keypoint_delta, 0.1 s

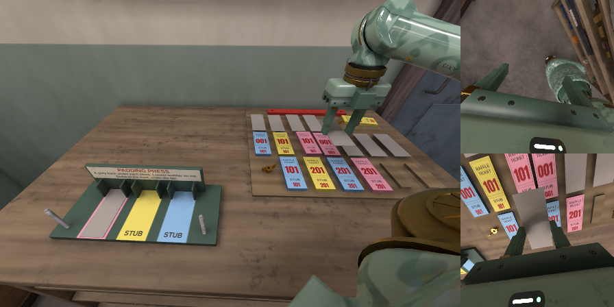R 274 250 376, 2 100 -1, 100 -2 -3, 49. L -435 326 -176, 0 100 0, 80 0 60, 110. Base. Head -37 41. Camera 384, 0 66 75, 100 0 0

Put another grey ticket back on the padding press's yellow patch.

R447500498503500500494501501 L500500500500500500500500500 B500500500
